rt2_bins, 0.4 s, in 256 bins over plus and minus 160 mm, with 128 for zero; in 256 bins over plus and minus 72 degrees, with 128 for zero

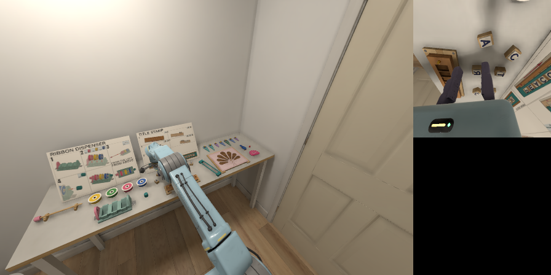R 747 100 64, -1 0 -100, 95 31 -1, 37. Camera 20 142 730, 76 -41 -50, -47 -88 0

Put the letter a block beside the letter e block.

0 139 152 124 128 128 134 124
